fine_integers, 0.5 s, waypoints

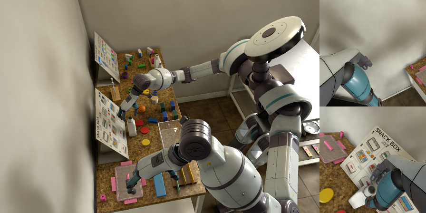R 702 -247 179, 0 0 -100, 94 34 0, 50, tips 21 23 153, 30 93 155, 6 93 154. L 664 447 632, 0 0 -100, -100 0 0, 119, tips 21 14 152, 30 -130 154, 6 -130 154. Base. Camera 708 831 1398, -12 -67 -73, -98 21 -3
70169,-24671,17938,-18055,-25684,13,5015,2087,2274,15341,3041,9350,15502,557,9308,15436,66406,44660,63219,22196,-22214,-32,11900,2141,1352,15194,2992,-12961,15359,581,-13013,15448,0,0,0

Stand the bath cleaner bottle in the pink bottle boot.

70167,-24739,16013,-18072,-25698,-8,5014,2087,2284,15341,3038,9355,15500,561,9382,15428,66373,44633,63294,22200,-22219,-26,11900,2138,1351,15194,2992,-12959,15360,581,-13011,15448,5,-5,1
